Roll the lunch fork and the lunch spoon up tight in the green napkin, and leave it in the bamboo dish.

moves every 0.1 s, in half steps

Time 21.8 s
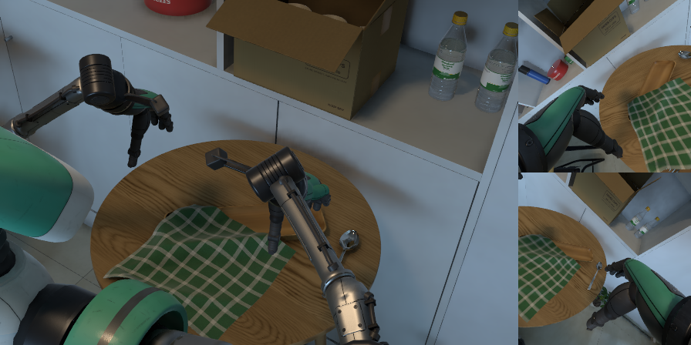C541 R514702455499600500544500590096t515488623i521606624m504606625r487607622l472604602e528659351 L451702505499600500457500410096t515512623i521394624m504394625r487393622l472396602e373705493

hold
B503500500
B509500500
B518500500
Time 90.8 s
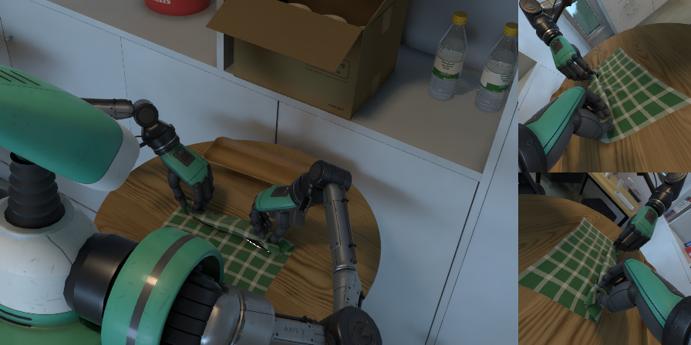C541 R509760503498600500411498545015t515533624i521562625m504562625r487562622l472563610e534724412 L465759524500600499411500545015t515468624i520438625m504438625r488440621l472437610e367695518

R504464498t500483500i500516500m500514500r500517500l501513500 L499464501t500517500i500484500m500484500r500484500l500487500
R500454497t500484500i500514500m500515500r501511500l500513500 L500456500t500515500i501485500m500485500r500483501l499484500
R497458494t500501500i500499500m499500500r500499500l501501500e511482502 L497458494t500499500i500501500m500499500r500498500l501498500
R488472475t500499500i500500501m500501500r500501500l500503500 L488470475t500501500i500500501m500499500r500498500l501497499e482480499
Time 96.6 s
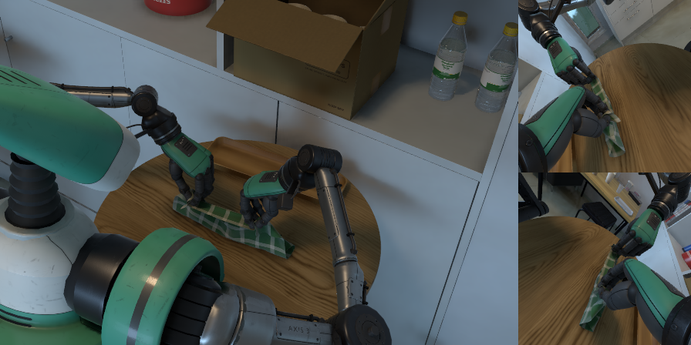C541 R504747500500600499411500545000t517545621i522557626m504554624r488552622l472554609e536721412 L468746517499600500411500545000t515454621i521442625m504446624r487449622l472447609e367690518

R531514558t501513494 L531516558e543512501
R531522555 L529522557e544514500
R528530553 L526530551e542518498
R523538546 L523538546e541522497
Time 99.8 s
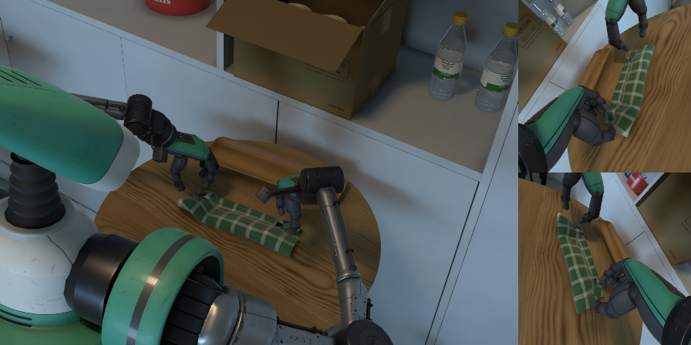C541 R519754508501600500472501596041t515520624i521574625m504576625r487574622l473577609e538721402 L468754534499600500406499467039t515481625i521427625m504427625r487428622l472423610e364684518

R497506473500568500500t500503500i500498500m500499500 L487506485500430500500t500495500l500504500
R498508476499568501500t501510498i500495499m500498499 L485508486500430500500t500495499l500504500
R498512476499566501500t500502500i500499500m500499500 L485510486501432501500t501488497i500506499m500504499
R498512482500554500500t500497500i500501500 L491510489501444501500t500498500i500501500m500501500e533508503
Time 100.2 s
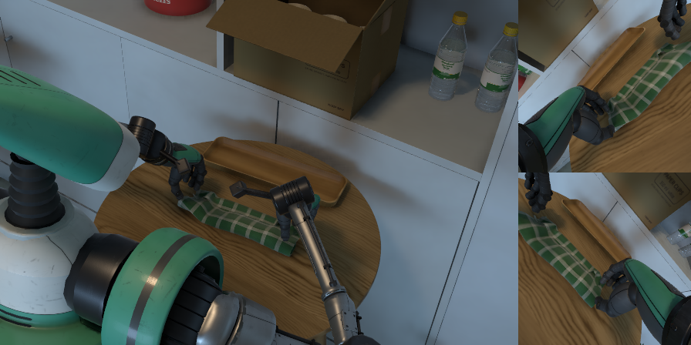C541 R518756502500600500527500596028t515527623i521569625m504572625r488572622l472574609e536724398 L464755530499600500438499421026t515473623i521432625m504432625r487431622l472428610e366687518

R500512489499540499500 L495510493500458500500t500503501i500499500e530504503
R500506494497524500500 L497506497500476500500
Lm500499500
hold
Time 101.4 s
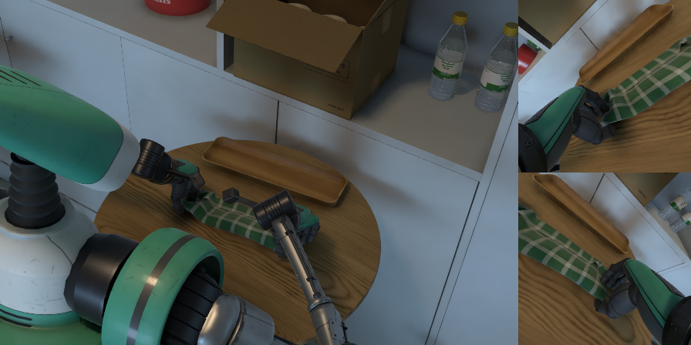C541 R518765500500600499546501589035t515522624i521571625m504572625r488572622l472574609e533728397 L463764529499600500455499411029t515475624i521431625m504431625r487431622l472428610e371692519

hold
hold
L500498500
hold
R500500500
hold
L500498500
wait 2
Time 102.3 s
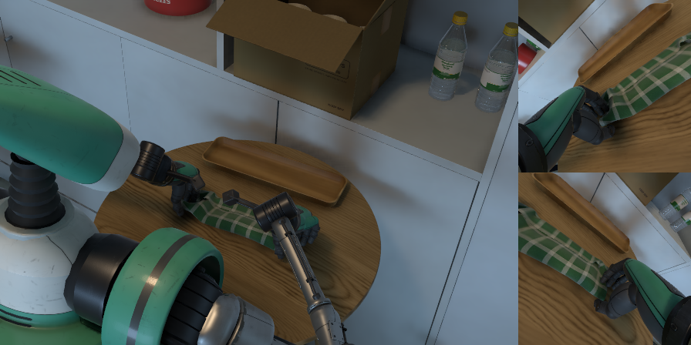C541 R518766500500600499546500589035t515522624i521571625m504572625r488572622l472574609e533729397 L463765529499600500455499411029t515475624i521431625m504431625r487431622l472428610e371692519

hold
R500504500 L500504500
R500514500 L500514500
R500516500 L500516500
R500514497 L500514500
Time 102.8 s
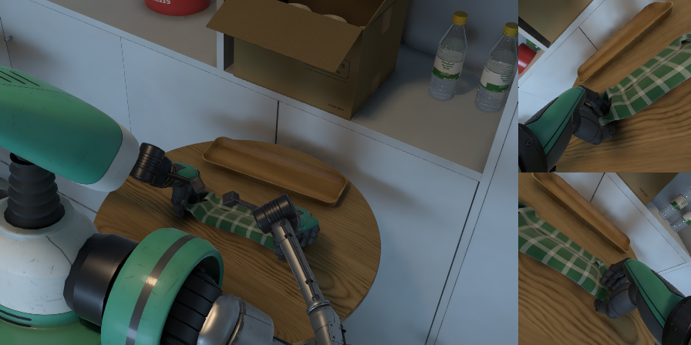C541 R518767500500600500546500589034t515522624i521570625m504572625r488572622l472574609e533729397 L463766529500600500455500411029t515475624i521432625m504431625r487431622l472428610e371693518

R501512499t500504500i500497500m500496500r500494500l500495500 Lt500495500i500503501m500505500r500504500l500505500
R501510501 L499512501
R503510503t500509500i500492500m500491500r500494500l500494500 L500510503t500495500i500504500m500505500r500506500l500506500
R502510504t500511500i500491501m500495500r500494500l500495500 L500510503t500495500i500506500m500505500r500506500l500506500
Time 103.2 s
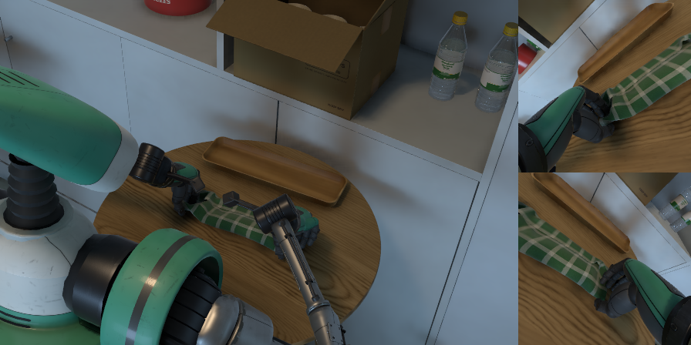C541 R518766501500600500546500589028t515524624i521567625m504567625r488566622l472568609e533729397 L463766530500600500455501411021t515471624i521435625m504436625r487435622l472434610e371693518

R503508503t500505500i500497501m500495500r500494500l500494500 Lt500496500m500505500r500506500l500506500
R503508503t500504500i500496500m500495500r500494500l500494500 L499508501t500495500i500505500m500505500r500506500l500506500
Rt500504500i500494500m500495500r500494500l500494500 Lt500495500i500506500m500505500r500506500l500506500
Ri500495500m500495500r500494500l500494500 Lt500495500i500506500m500505500r500506499l500506500
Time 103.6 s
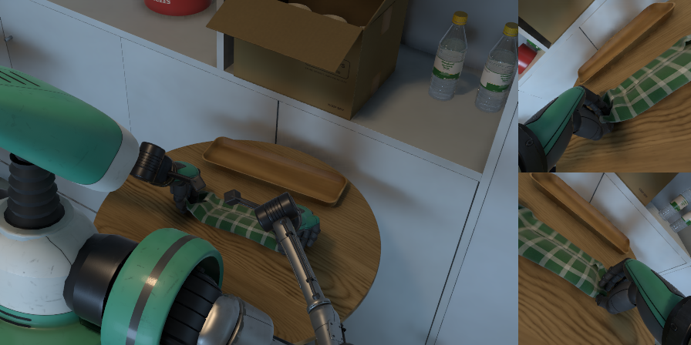C541 R518766502500600500546499589013t515532624i521561625m504560625r487558622l472561610e533729398 L464766530500600500455501411010t515466625i521440626m504442625r487443622l472442610e371693519

Rt500505500i500495500m500495500r500494499l500494500 Lt500494500i500506500m500505500r500506499l500506499
R499508499t500505500i500494500m500495500r500494499l500494500 Lt500494500i500507500m500505500r500506500l500506499
Rt500505500m500495500r500494500l501494500 Lt499494500i500507500m500506500r500505500l500506500
Rt500505500i500494500m500495500l501494500 L500510497t499493499i500502499m500506499r500504500
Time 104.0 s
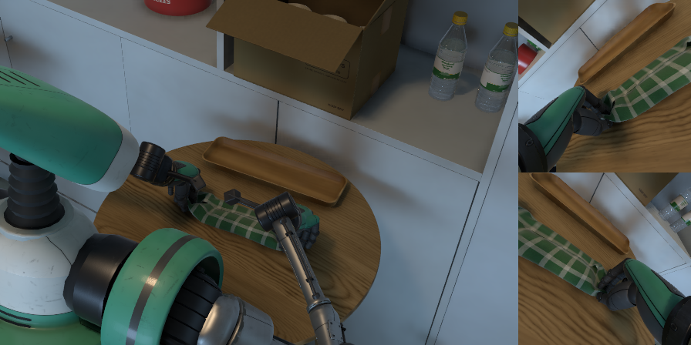C541 R518766502500600500546499589003t515537625i521556626m504554626r487551622l472553610e533729398 L464766531500600501455501411000t515462625i521446627m504448626r487451622l472449609e371693519

Rt500506499i500498499m500494499r500496500 Lt500492499i500501499m500506499
Rt500508499i500499499m500493499 Lt500491497i499507497m500503498
Rt500506499i500495498m500498499 Lt501482494i499512496m500505497
Rt501515496i499490497m501496498 Lt502473489i499517494m501508496
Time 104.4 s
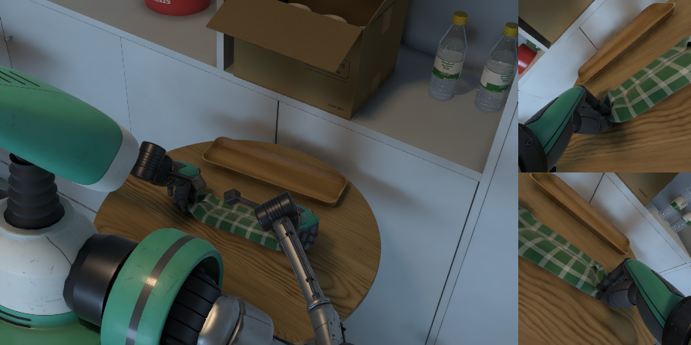C541 R518766502500600500546500589000t515537626i521553626m503551626r487547622l473549610e533729398 L464766530500600500455500411000t515462626i521448626m504450626r487453622l472451609e371693518

Rt502524491i498486495m501493497 Lt503472488i498517493
Rt502529488i498484493m501491496 Lm501506497
Li493511495
hold
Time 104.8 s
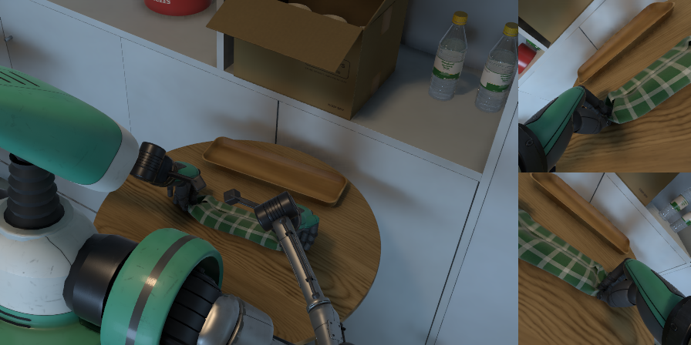C541 R518766502500600500546500589000t515539626i519553626m503552627r487547622l473549610e533729398 L464766530500600500455500411000t514458625i527452625m505451626r487453622l472452609e371693518

hold
Li494513494
hold
hold
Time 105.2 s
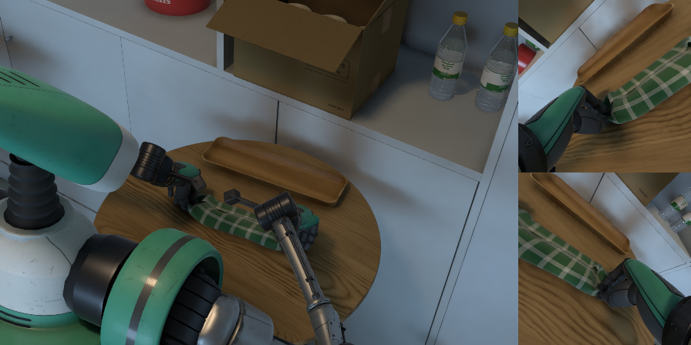C541 R518766502500600500545500589000t515539626i519553626m503552627r487547622l473549610e533729398 L464766530500600500455500411000t511457624i521449626m504449626r487453622l472452609e371693518

Li498516493
hold
hold
Li494513494
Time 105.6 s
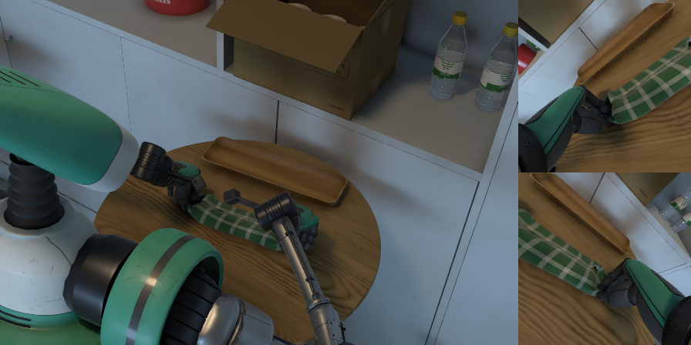C541 R518766502500600500545500589000t515539626i519553626m503552627r487547622l473549610e533729398 L464766530500600500455500411000t513456624i526452625m505449626r487453622l472452609e371693518

R501502499 L497502500i493511495
R501488499 L497486500
R501474501 L500470503
R503464506 L503460506i496514493
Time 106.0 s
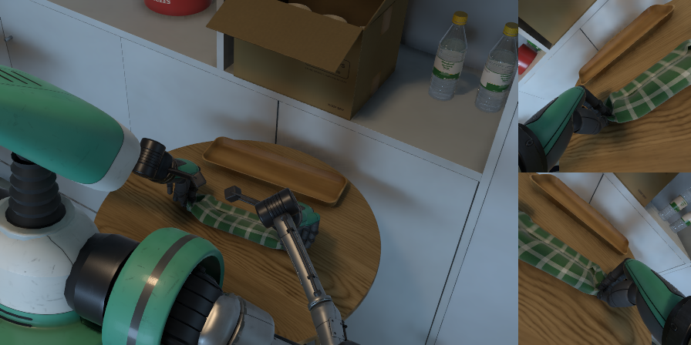C541 R519764502500600499546501589000t515539625i519553626m503552627r487547622l473549610e533729399 L464763531500600500455500411000t511455623i522450626m504447627r487453622l472452609e371692519

R506462517 L508462515
R514464532 L514464529i496514494
R522468544 L520468543e516480501
R526476551 L525476550i494511495e521484501
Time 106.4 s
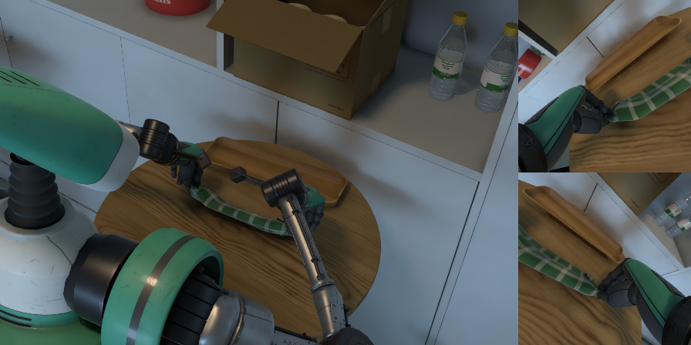C541 R521756508500600499546501589000t515539625i519553626m503552627r487547622l473549610e533728406 L466755536499600500455499411000t512454623i526453625m505447628r487453622l472452609e372688519

R526484554 L526484554e524492500
R525492556 L526490554e524498500
R525494556 L525492556
R526496554 L526494554
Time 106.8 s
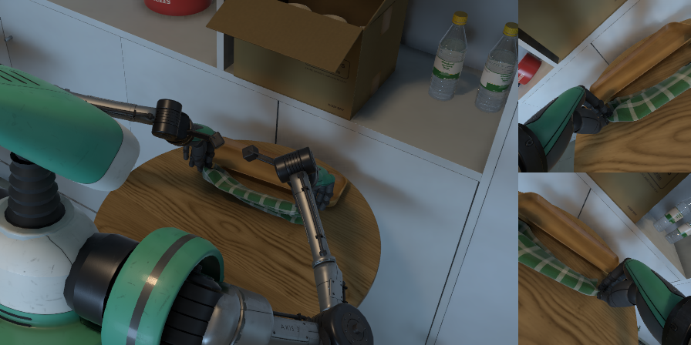C541 R527754520500600499545501589000t515539625i519553626m503552627r487547622l473549610e531727417 L472753548499600499455499411000t512454623i526452625m505447628r487453622l472452609e378687519

R526498554 L526498554
R528500555 L526500554
R528502555 L525502553
R526502557503500500500 L523504554
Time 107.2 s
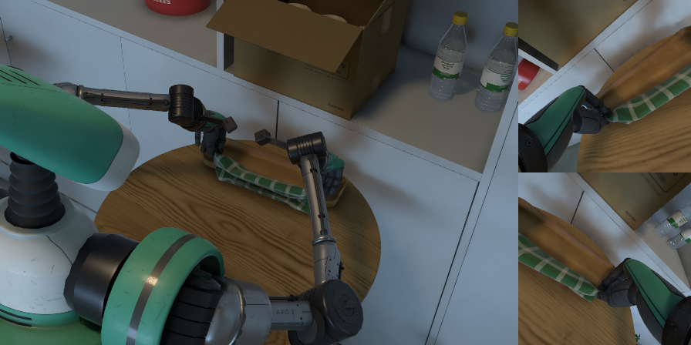C541 R533754532500600499545501589000t515539625i519553626m503552627r487547622l473549610e528724428 L478753560499600499455499411000t512454623i526452625m505447628r487453622l472452609e385689518

R523504551 L522504550e539504493
R520504540 L520504540e534502493
R514502526 L514502526e524502495
hold
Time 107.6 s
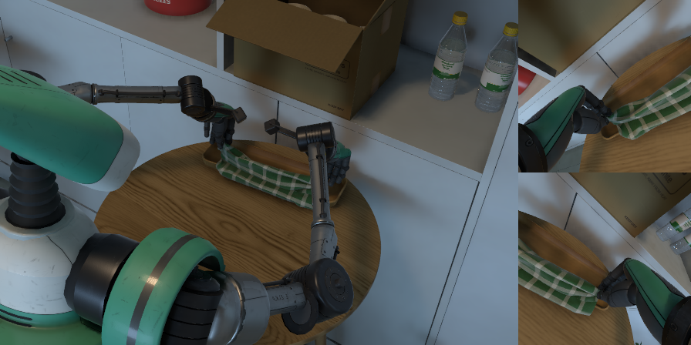C541 R537755541500600499545501589000t515539625i519553626m503552627r487547622l473549610e525722436 L482754569499600499455499411000t512454623i526452625m505447628r487453622l472452609e393690517

L500498503
hold
hold
hold
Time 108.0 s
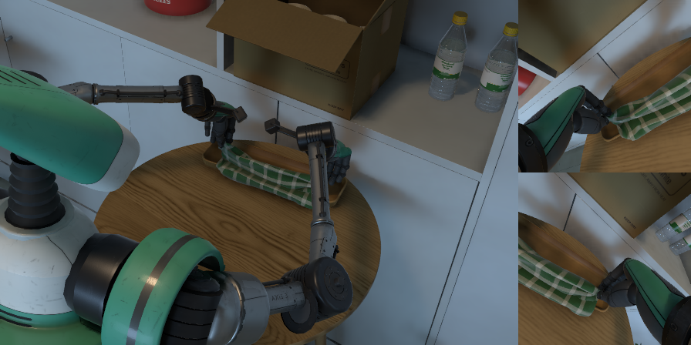C541 R537755541500600500545500589000t515539625i519553626m503552627r487547622l473549610e525722436 L482754569499600500455500411000t512454623i526452625m505447628r487453622l472452609e393690517

hold
R500500500
L499500499
hold
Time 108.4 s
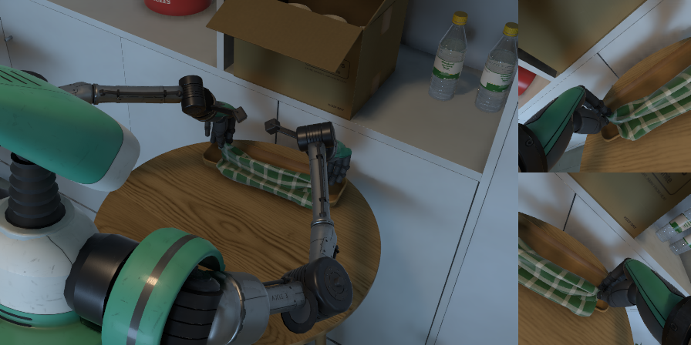C541 R537755541500600500545500589000t515539625i519553626m503552627r487547622l473549610e525722436 L482754569499600500455500411000t512454623i526452625m505447628r487453622l472452609e393690517

hold
hold
R503508506504500498500 L503508506504502498500
R506516511508500497500 L505516513508502497500
R508520512510500495500 L506520514510500495500
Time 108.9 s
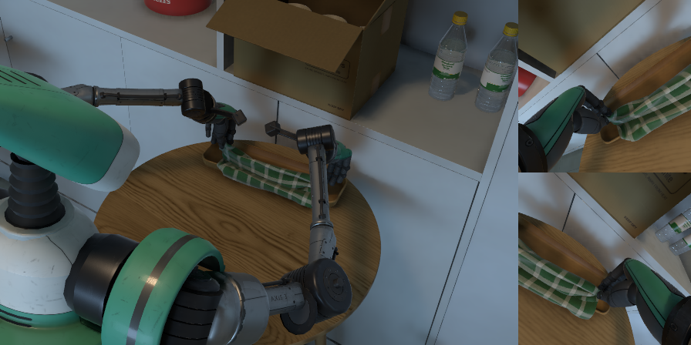C541 R538756542501600502545498589000t515539625i519553626m503552627r487547622l473549610e524723435 L483755570500600502454502411000t512454623i526452625m505447628r487453622l472452609e393691516

R508520512510500495500i500482493 L508520512510500493500
R508520512510500495500 L508518512511500494500
R506518511511500494500 L505516513511500494500
R503512506518500489500 L502512504518500492500
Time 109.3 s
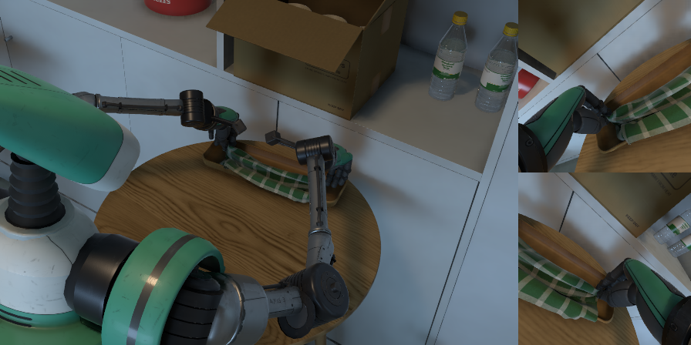C541 R539760546504600509545490589000t516540625i523552626m504549626r487547622l473549610e523725434 L484759574504599509455510412000t512454623i526452625m505447628r487453622l472452609e394694516

R500506497526500486500 L497508497526500486500
R498502493530500485500 L498502493529500483500
R497502492530500485500e504526455 L495502493530500485500
R495502493530500485500e498526458 L495504493530500485500
